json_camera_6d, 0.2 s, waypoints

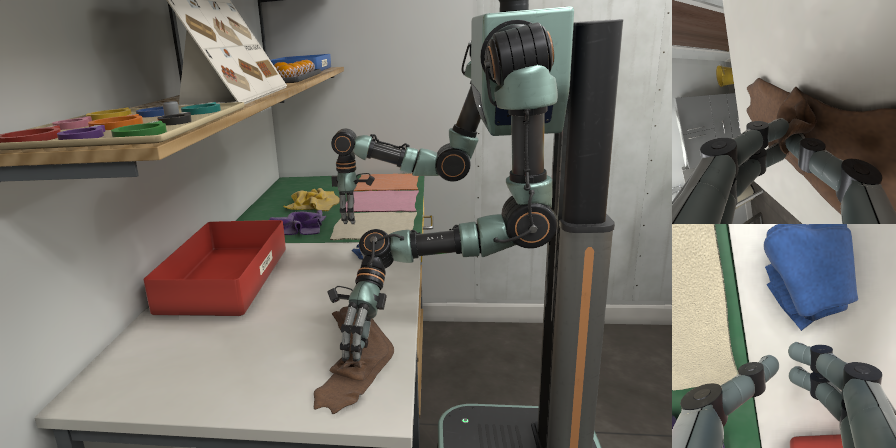R 42 -19 1671, 7 94 32, -17 33 -93, 8, tips 0 -13 145, 12 12 147, -12 11 146. L 33 256 1078, -24 86 -46, 30 51 81, 0, tips 0 10 145, 12 -4 147, -12 -4 146. Base. Camera 630, -7 -94 -32
{"right": {"position": [0.042, -0.019, 1.671], "rotation": [0.983, -0.013, -0.184, -0.169, 0.333, -0.928], "gripper": 0.008, "thumb": [0.000, -0.013, 0.145], "index": [0.012, 0.012, 0.147], "middle": [-0.012, 0.011, 0.146]}, "left": {"position": [0.033, 0.256, 1.078], "rotation": [-0.923, -0.059, 0.379, 0.298, 0.513, 0.805], "gripper": 0.000, "thumb": [0.000, 0.010, 0.145], "index": [0.012, -0.004, 0.147], "middle": [-0.012, -0.004, 0.146]}, "base": [0.000, 0.000, 0.000]}

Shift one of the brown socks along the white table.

{"right": {"position": [0.041, -0.019, 1.671], "rotation": [0.983, -0.013, -0.184, -0.169, 0.332, -0.928], "gripper": 0.008, "thumb": [0.000, -0.013, 0.146], "index": [0.012, 0.012, 0.146], "middle": [-0.012, 0.011, 0.146]}, "left": {"position": [0.032, 0.254, 1.078], "rotation": [-0.924, -0.061, 0.379, 0.297, 0.510, 0.807], "gripper": 0.000, "thumb": [0.000, 0.010, 0.143], "index": [0.012, -0.008, 0.145], "middle": [-0.012, -0.009, 0.145]}, "base": [0.000, 0.000, 0.000]}
